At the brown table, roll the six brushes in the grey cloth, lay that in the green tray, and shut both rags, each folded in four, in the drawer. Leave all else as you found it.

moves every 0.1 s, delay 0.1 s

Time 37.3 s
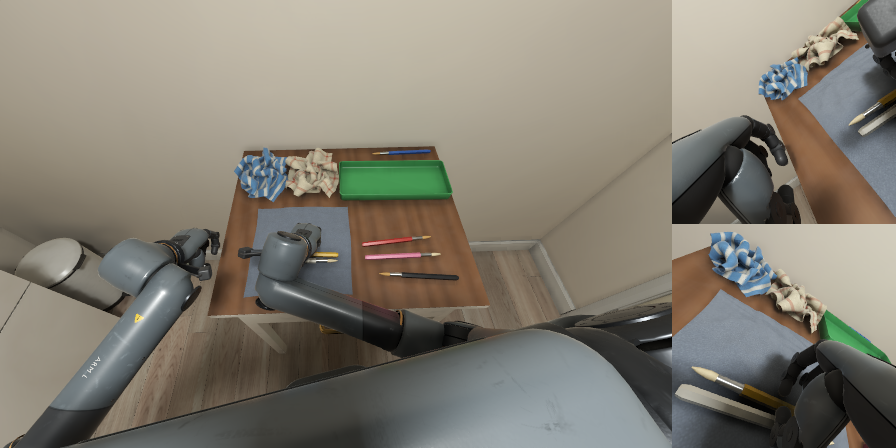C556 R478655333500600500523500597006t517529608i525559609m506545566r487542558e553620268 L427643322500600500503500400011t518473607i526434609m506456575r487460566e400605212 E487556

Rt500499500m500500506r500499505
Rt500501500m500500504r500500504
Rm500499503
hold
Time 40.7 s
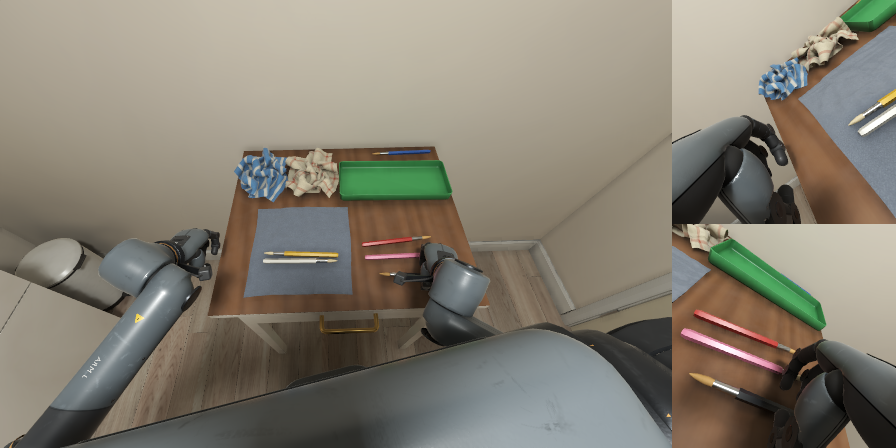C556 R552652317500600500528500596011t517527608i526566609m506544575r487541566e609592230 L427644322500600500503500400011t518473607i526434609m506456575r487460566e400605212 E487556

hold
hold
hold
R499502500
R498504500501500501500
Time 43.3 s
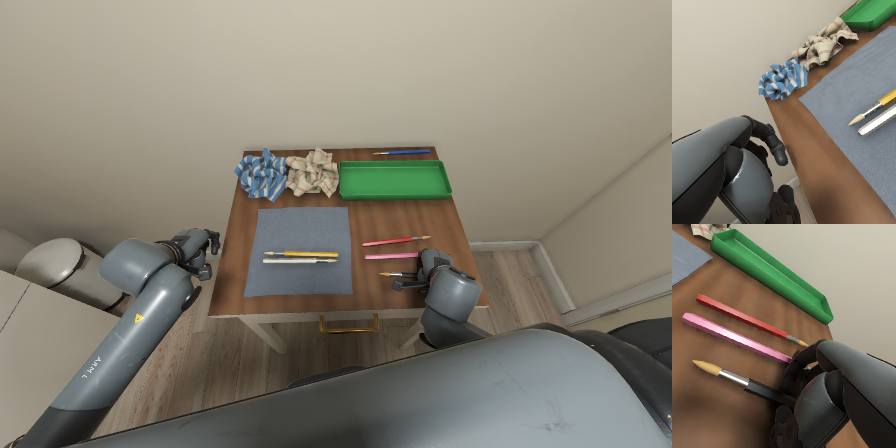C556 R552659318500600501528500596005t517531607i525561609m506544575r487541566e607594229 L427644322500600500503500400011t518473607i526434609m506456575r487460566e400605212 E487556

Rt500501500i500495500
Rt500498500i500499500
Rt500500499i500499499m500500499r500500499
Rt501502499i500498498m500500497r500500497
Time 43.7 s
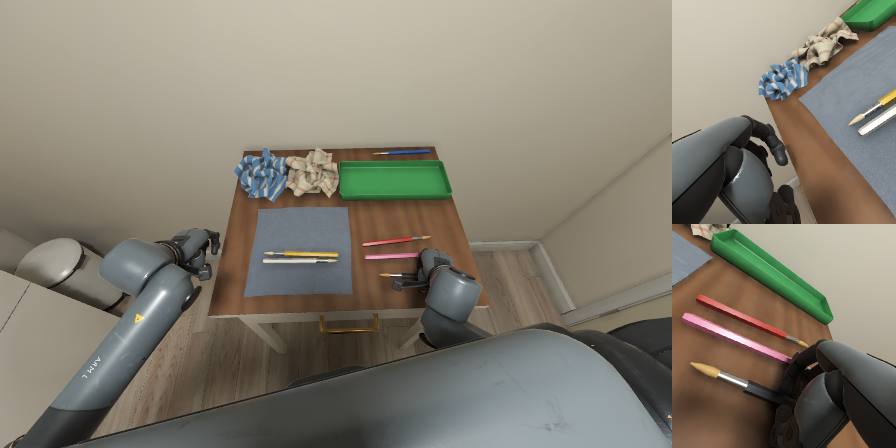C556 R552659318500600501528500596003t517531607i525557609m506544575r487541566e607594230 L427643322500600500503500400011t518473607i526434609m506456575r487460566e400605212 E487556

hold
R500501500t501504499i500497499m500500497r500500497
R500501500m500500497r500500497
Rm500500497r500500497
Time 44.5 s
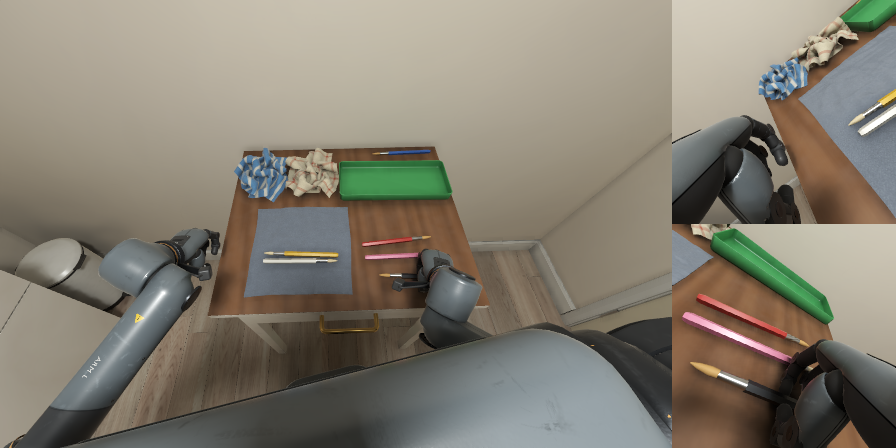C556 R552660318500600501528500596001t518532607i525557608m506544567r487541559e607594230 L427643322500600500503500400011t518473607i526434609m506456575r487460566e400605212 E487556

hold
R500500500
R500498500
R500494500
R500492500
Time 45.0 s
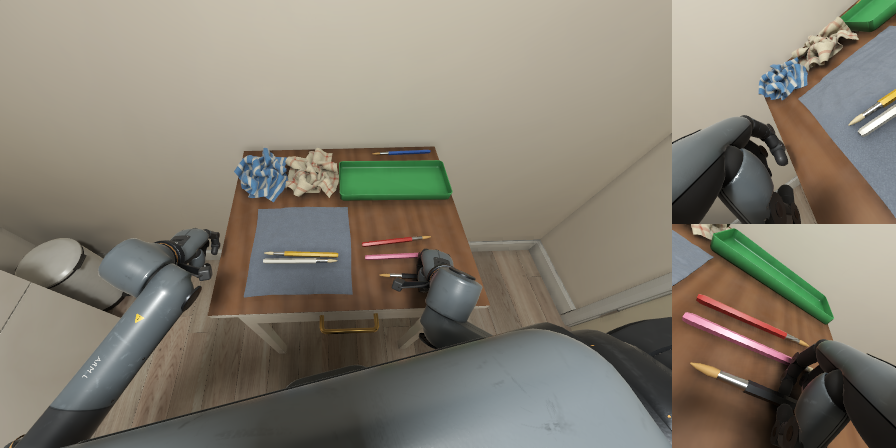C556 R552659318500600500528500596001t517532607i525556608m506544566r487542558e607594229 L427643322500600500503500400011t518473607i526434609m506456575r487460566e400605212 E487556

R500491500t501503500i500497499m500501499
R501490500
R500490500
R500491500t501504499i500496499
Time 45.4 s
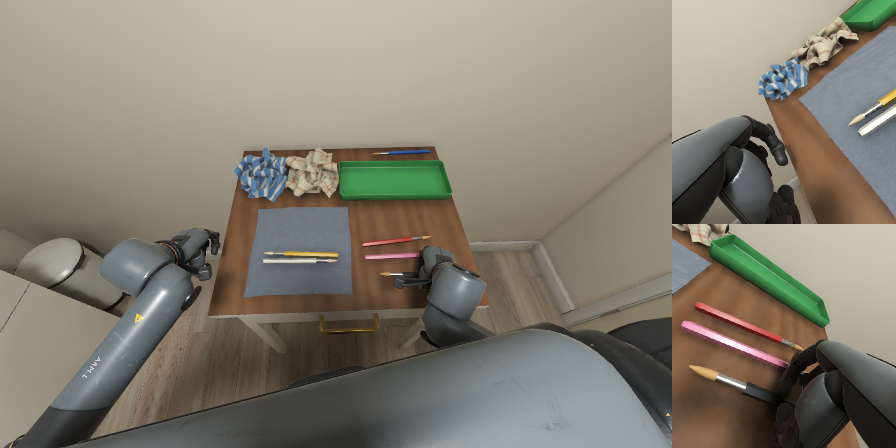C556 R552655318500600500528500596001t517533607i525556609m506545565r487542558e608593229 L427643322500600500503500400011t518473607i526434609m506456575r487460566e400605212 E487556

R500492500t500504499
R500493500
R500495500
R500497500
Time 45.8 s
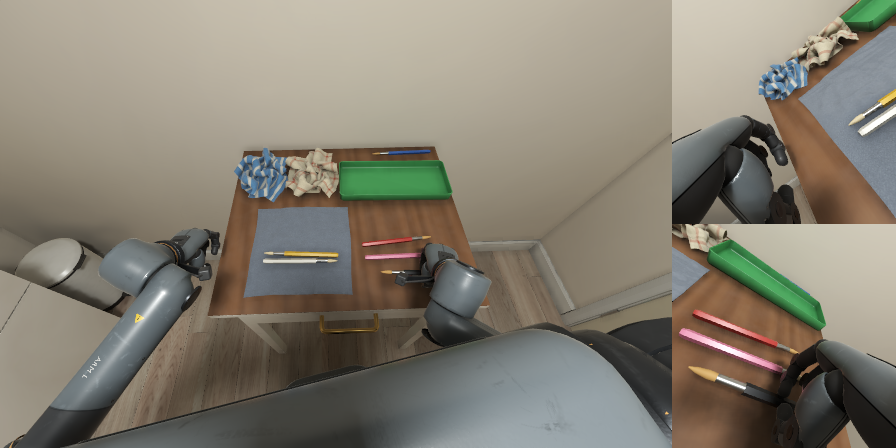C556 R552652317500600500528500596000t517533607i525556609m506545565r487542558e608592229 L427643322500600500503500400011t518473607i526434609m506456575r487460566e400605212 E487556

hold
hold
hold
R496500501
R492500503
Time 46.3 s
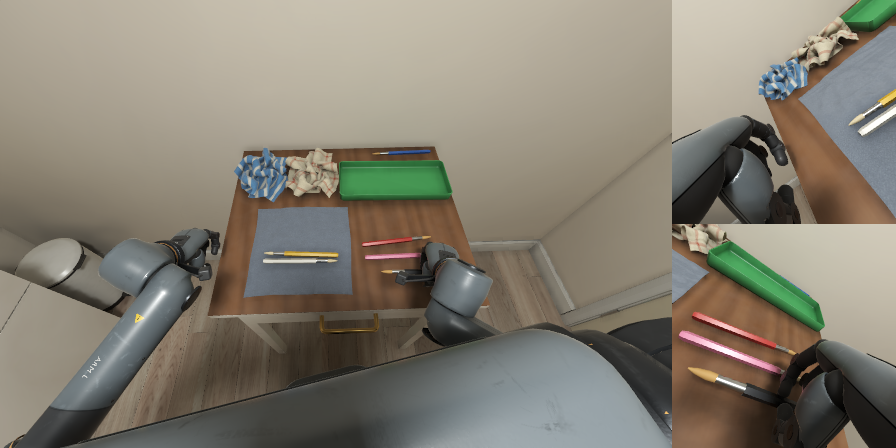C556 R552651317500600500528500596000t517534608i525556610m506545565r487542558e608592229 L427643322500600500503500400011t518473607i526434609m506456575r487460566e400605212 E487556

R487499504
R482499505
R476499507e489519518
R472499508500499500500
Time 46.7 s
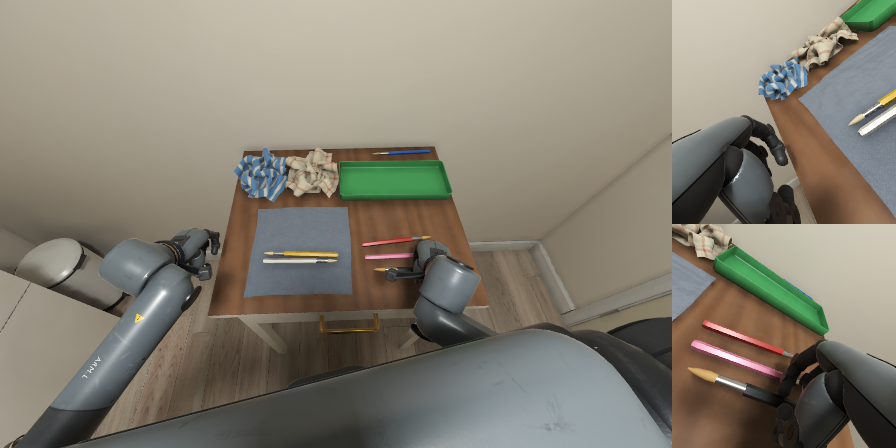C556 R548651319500600501528500596000t517534608i525556610m506545565r487542558e605597232 L427643322500600500503500400011t518473607i526434609m506456575r487460566e400605212 E487556

R470499509
R469499509
R469499509499499500500
R468499509
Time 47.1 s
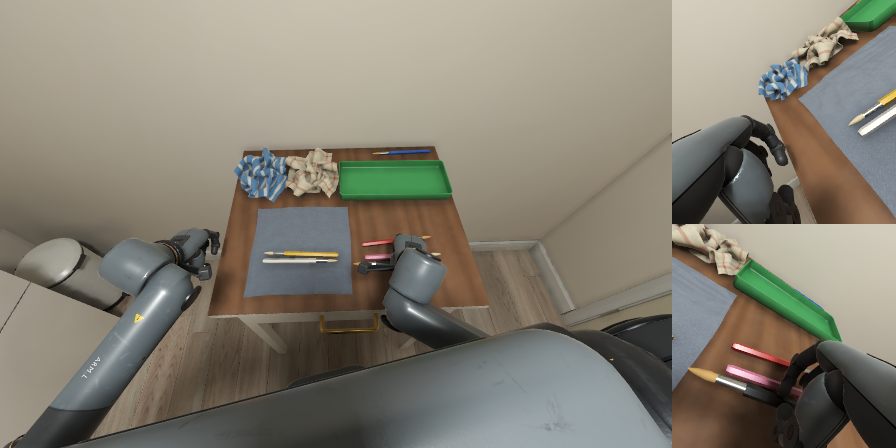C556 R534650323500600501527499596000t517534608i525556610m506545565r487542558e598606241 L427643322500600500503500400011t518473607i526434609m506456575r487460566e400605212 E487556

R469499509
R469499508500499500500
R469499508
R468499509e476510521
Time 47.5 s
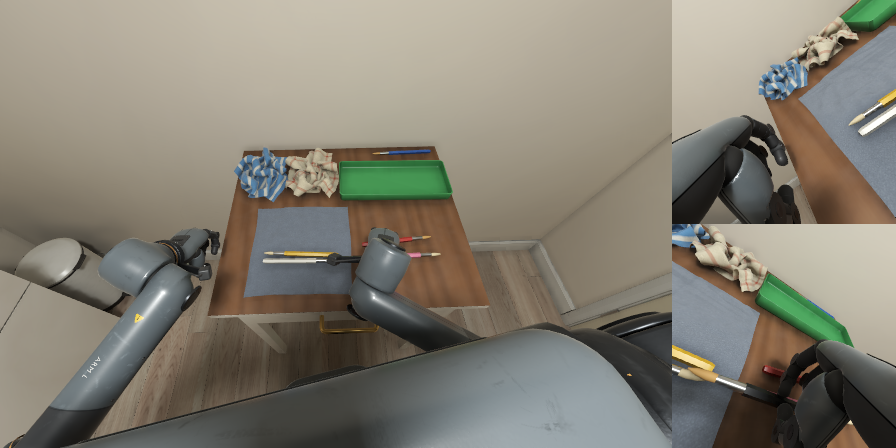C556 R520650327500600500526500597000t517534608i525556610m506545565r487542558e586614250 L427643322500600500503500400011t518473607i526434609m506456575r487460566e400605212 E487556

R469499509500499501500i500495497
R469499509
R469499509
R468499509500499500500
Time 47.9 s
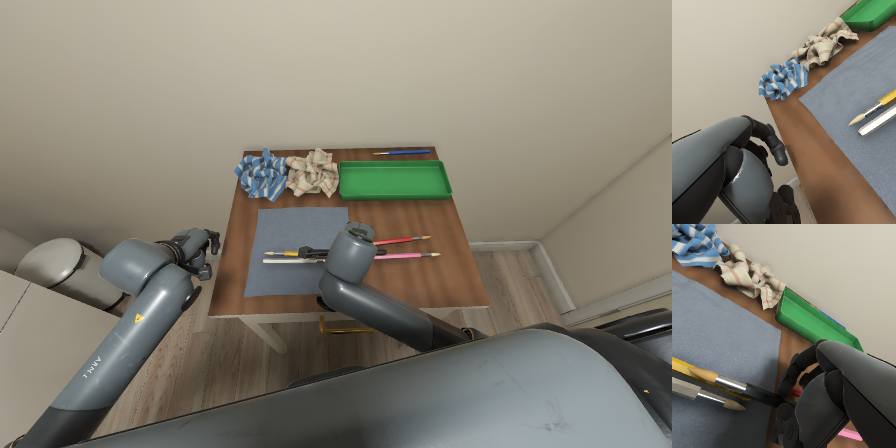C556 R508650330500600500525500597000t517533608i525555609m506545565r487542558e575618258 L427644322500600500503500400011t518473607i526434609m506456575r487460566e400605212 E487556

R469499509
R469499509
R469499508500499500500
R470500508e476499517
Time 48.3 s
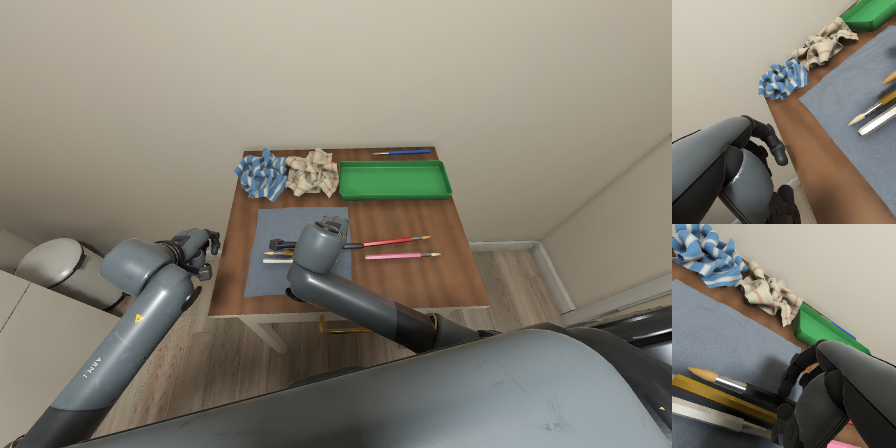C556 R493650335500600500524500597000t517533608i525555609m506545565r487542558e563620265 L427644322500600500503500400011t518473607i526434609m506456575r487460566e400605212 E487556

R475505506e482499513
R481509503
R486511501
R491511500
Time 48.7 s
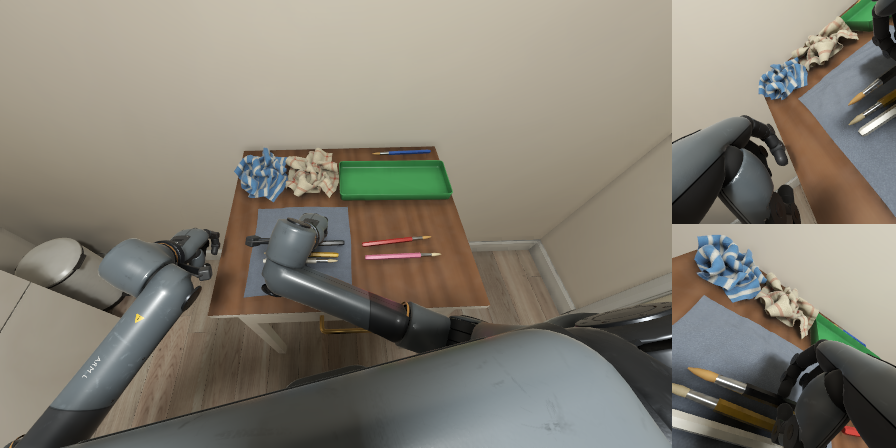C556 R482651337501600500523500597000t517533608i525555609m506545565r487542558e554620271 L428643322500600500503500400011t518473607i526434609m506456575r487460566e400605212 E487556

R494508499
R496505500
hold
hold
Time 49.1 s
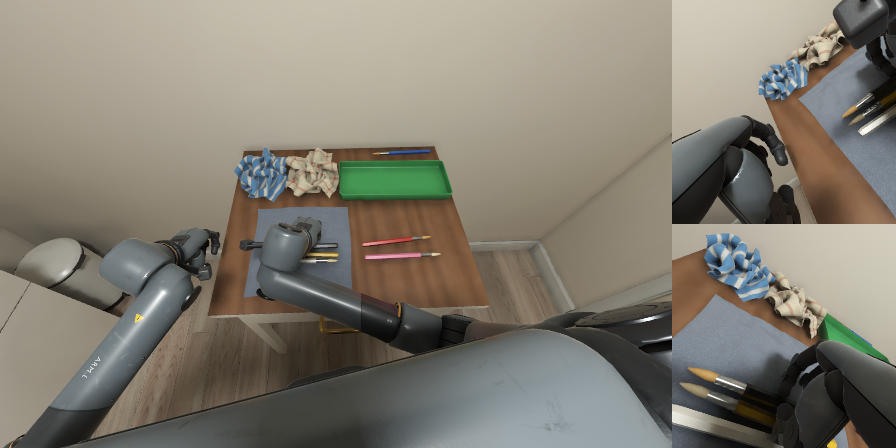C556 R478655337500600500523500597000t517533608i525555609m506545565r487542558e552620271 L427643322500600500503500400011t518473607i526434609m506456575r487460566e400605212 E487556

hold
R500500499t501502499i500498498
Rt501500500i500499500
Rt500499500i500501500
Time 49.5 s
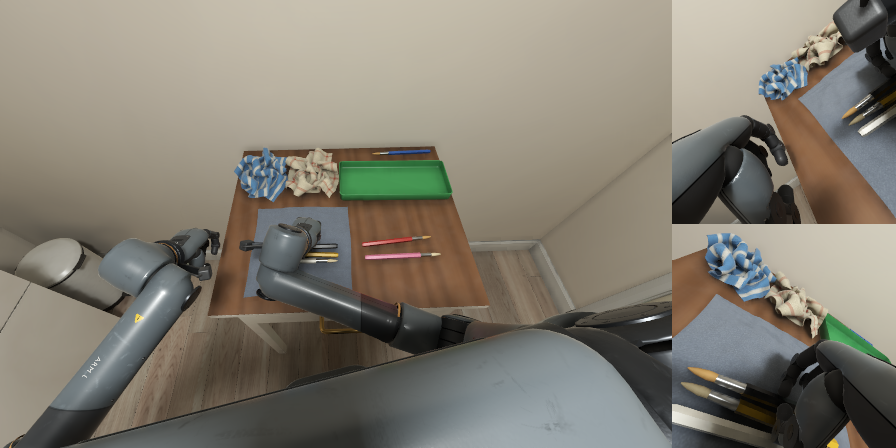C556 R478655337500600500523500597000t517533608i525556609m506545565r487542558e552620271 L427643322500600500503500400011t518473607i526434609m506456575r487460566e400605212 E487556

Rt500498500i500502500
Rt499497500i500503500
Rt500496500i501505500m500500501r500500501
Rt500494500i501508500m500499505r500499504
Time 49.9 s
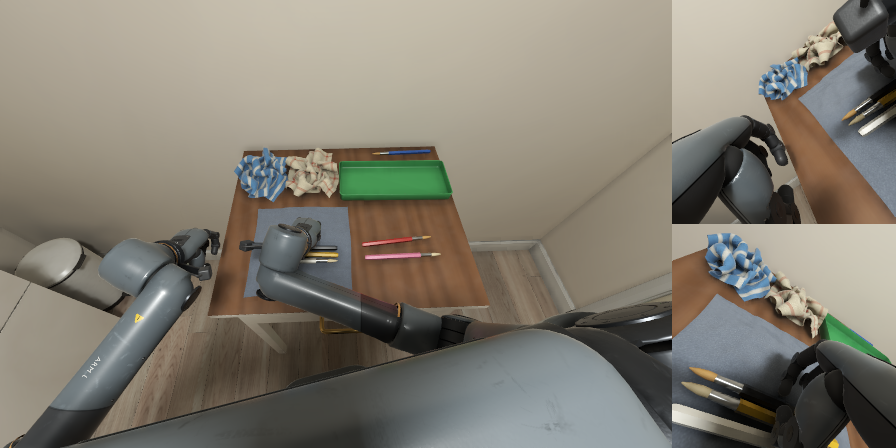C556 R478655337500600500523500597004t517531608i525558609m506545565r487542558e552620271 L427643322500600500503500400011t518473607i526434609m506456575r487460566e400605212 E487556

Rt501497500m500499507r500499505
Rm500499507r500499505
Rr500500504
Rm500500503r500500503
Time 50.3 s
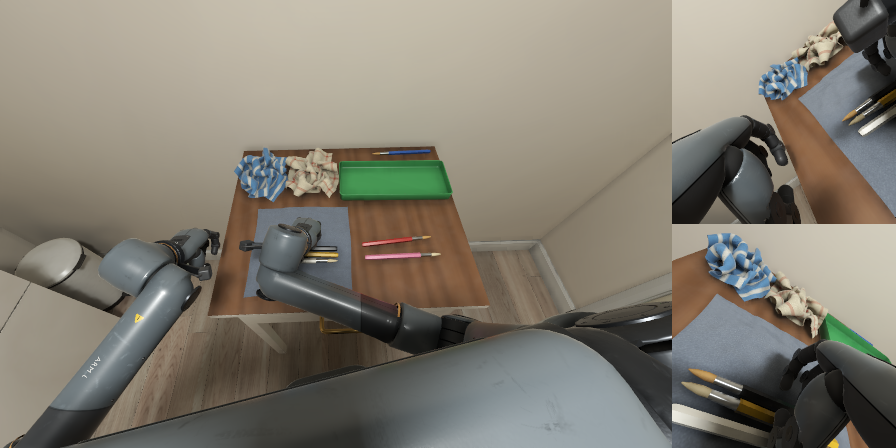C556 R478655337500600500523500597011t517527608i526565609m506543573r487540564e552620271 L427643322500600500503500400011t518473607i526434609m506456575r487460566e400605212 E487556

hold
hold
R500495500
R501489500
R503483500
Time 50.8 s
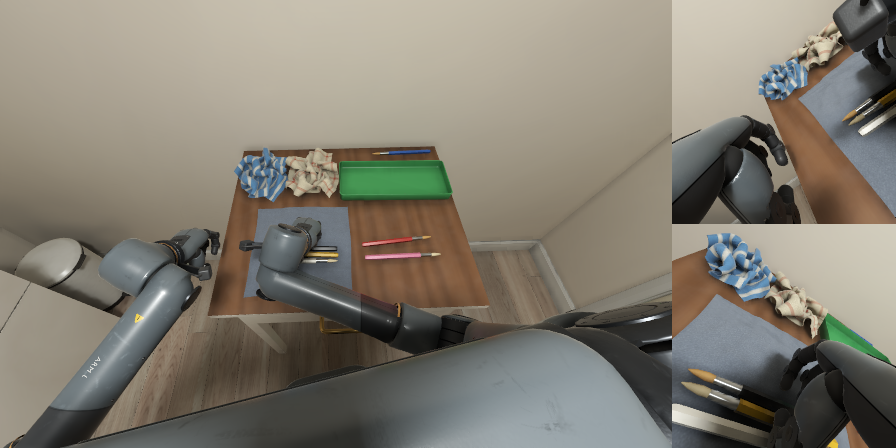C556 R478655337500600500523500597011t518527608i526565609m506544575r487541566e552620271 L427643322500600500503500400011t518473607i526434609m506456575r487460566e400605212 E487556

R508481500
R520487499500499500500
R532495497e528501492
R538499496500499500500e534500489
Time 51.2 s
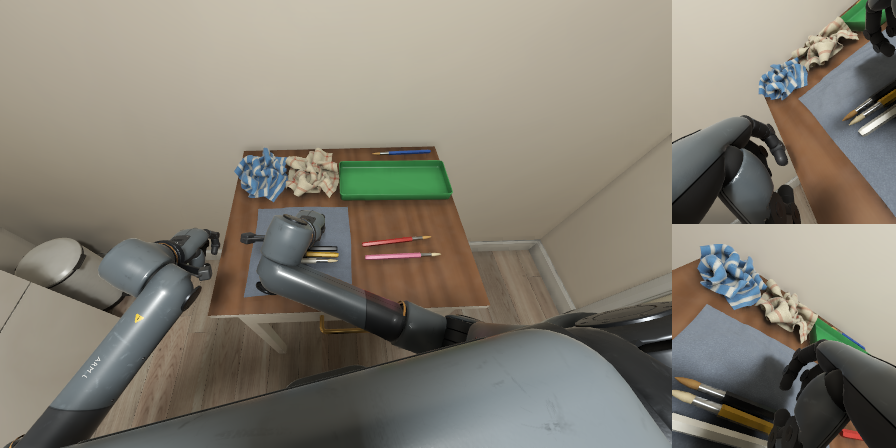C556 R483648337500600500522500597011t518527608i526565609m506544575r487541566e555620270 L428643322500600500503500400011t518473607i526434609m506456575r487460566e401605212 E487556

R539500496500498500500e534498486
R539501496e534496484
R539501495500499500500e534494483
R539500496500498500500
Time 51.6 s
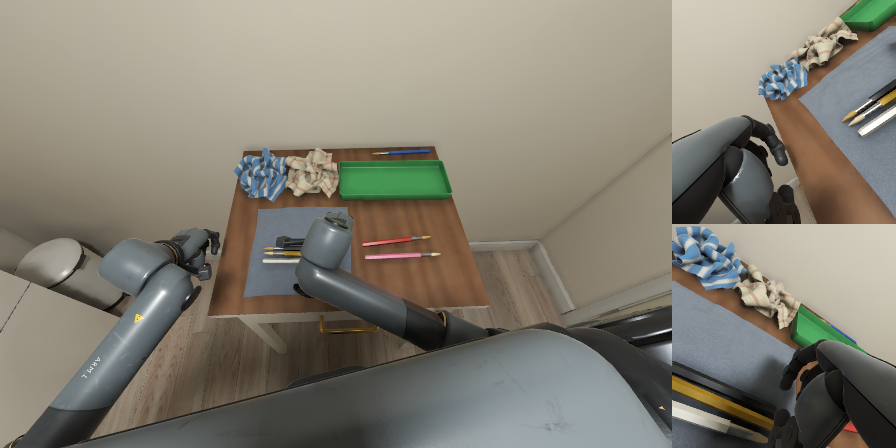C556 R497648335500600500520500598011t518527608i526565609m506544575r487541566e569619264 L427643322500600500503500400011t518473607i526434609m506456575r487460566e400605212 E487556

R539500496
R539501495500499499500
R539501495500499499500
R539500496500498500500e532483482
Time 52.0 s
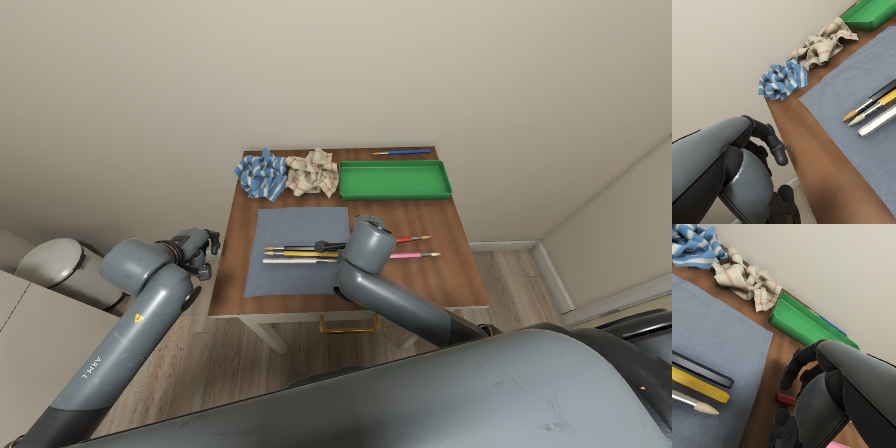C556 R516648333500600500518500598011t518527608i526565609m506544575r487541566e584615256 L427643322500600500503500400011t518473607i526434609m506456575r487460566e400605212 E487556

R538501496e532480482
R535502497500499500500
R532504497500499500500
R524508498
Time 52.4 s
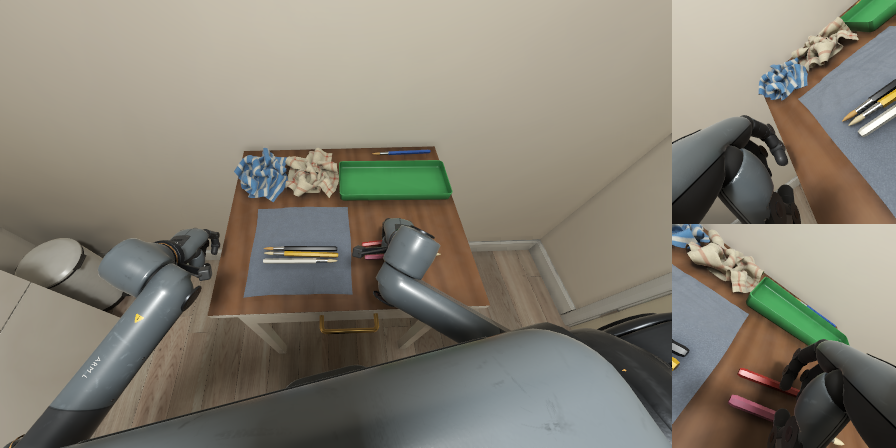C556 R533648331500600500515500599011t518527608i526565609m506544575r487541566e597607247 L427643322500600500503500400011t518473607i526434609m506456575r487460566e400605212 E487556

R516511499
R509510500
R506508500
hold
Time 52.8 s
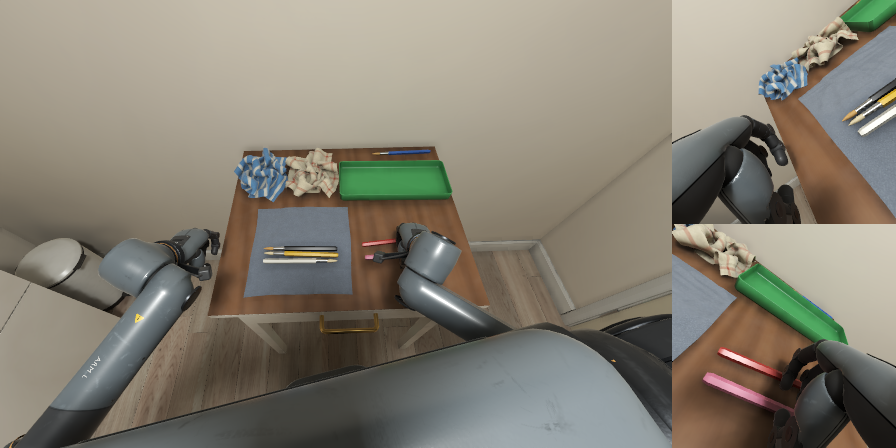C556 R541652331499600500515500599011t518527608i526565609m506544575r487541566e602603243 L427643322500600500503500400011t518473607i526434609m506456575r487460566e400605212 E487556

hold
hold
R499502500
R499504500
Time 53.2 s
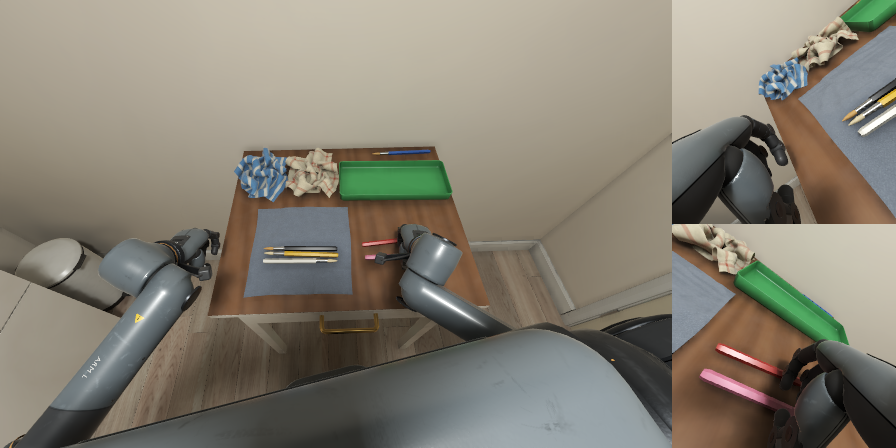C556 R541653331500600500515500599011t518527608i526565609m506544575r487541566e602603242 L427643322500600500503500400011t518473607i526434609m506456575r487460566e400605212 E487556

R499507500500501499500
R500509500
R500509500
R500508500
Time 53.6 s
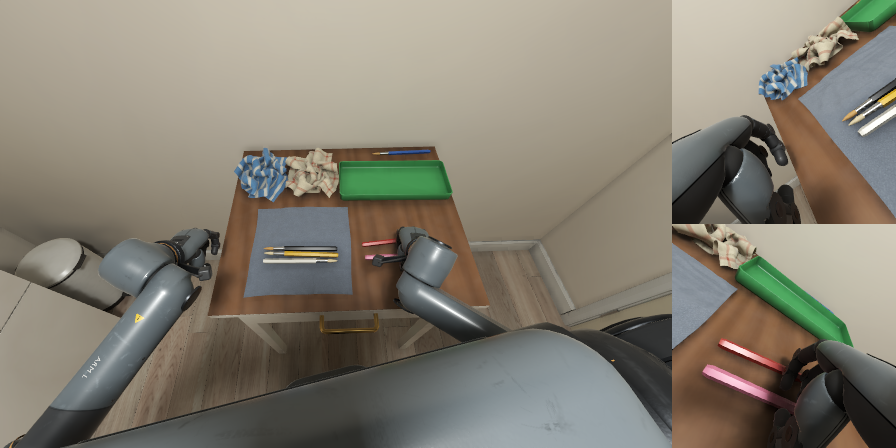C556 R541657331501600500516500599011t518527608i526565609m506544575r487541566e601604242 L427643322500600500503500400011t518473607i526434609m506456575r487460566e400605212 E487556

R500506500
R500503500
hold
hold
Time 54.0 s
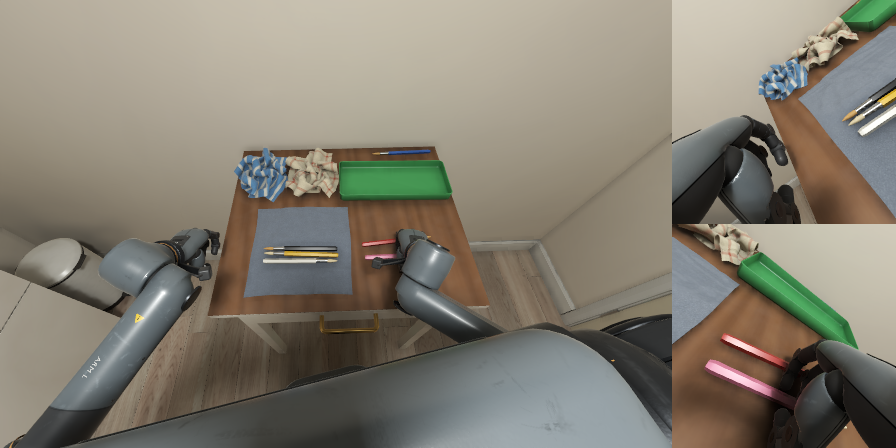C556 R541659331501600500516500599011t518527608i526565609m506544575r487541566e600604242 L427643322500600500503500400011t518473607i526434609m506456575r487460566e400605212 E487556

R500501500
hold
R500501500
R500502500
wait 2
Rt500505500i500495500
R500502499
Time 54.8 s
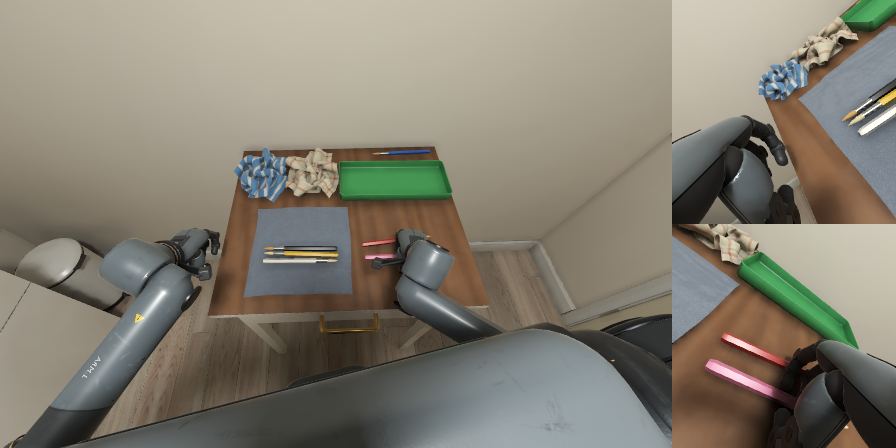C556 R541659331500600500516500599011t518527607i526565609m506544575r487541566e600604242 L427643322500600500503500400011t518473607i526434609m506456575r487460566e400605212 E487556

Ri500495500
Ri500495500
R500501500i500495500
Rt500499500i500498500 L500500500
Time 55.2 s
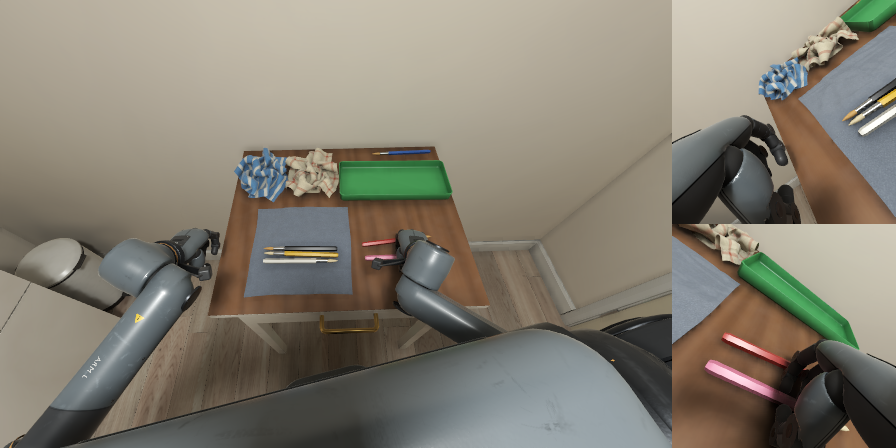C556 R541659331500600500516500599003t518532607i525560609m506544575r487541566e600604242 L427643322500600500503500400011t518473607i526434609m506456575r487460566e400605212 E487556

Rt500499499i500499499
Rt500501499i500498499m500500497r500500497
hold
Rt501504499i500497499m500500497r500500497
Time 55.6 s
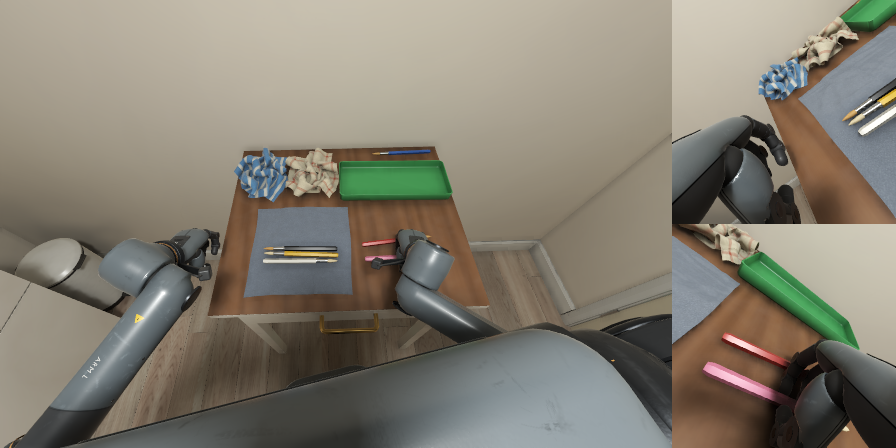C556 R541659331500600500516500599003t517531607i525557608m506544574r487541566e600604242 L427643322500600500503500400011t518473607i526434609m506456575r487460566e400605212 E487556

Ri500497499m500500497r500500497
R500502500m500500497r500500497
Ri500497499m500500497r500500497
Rm500500497r500501497
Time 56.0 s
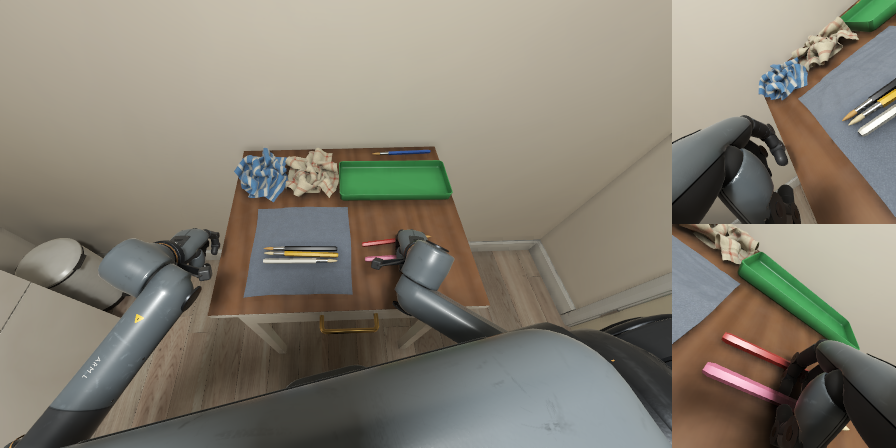C556 R541660331501600500516500599001t518532607i525556608m506544570r487541561e600604242 L427643322500600500503500400011t518473607i526434609m506456575r487460566e400605212 E487556

Rm500500497
hold
hold
R501500500
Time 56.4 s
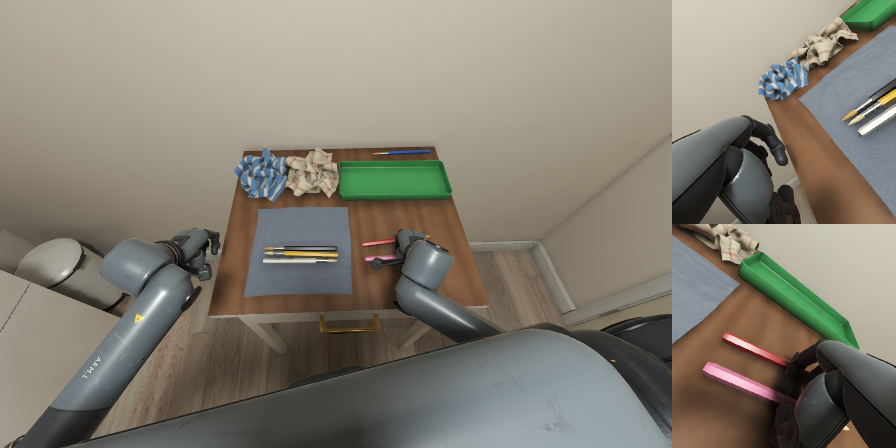C556 R541660331500600500516500599001t518532607i525556608m506544566r487542558e600604242 L427643322500600500503500400011t518473607i526434609m506456575r487460566e400605212 E487556

R501498500
R500495500
R500492500
R500490500t500503500i500497499m500501499r500501499
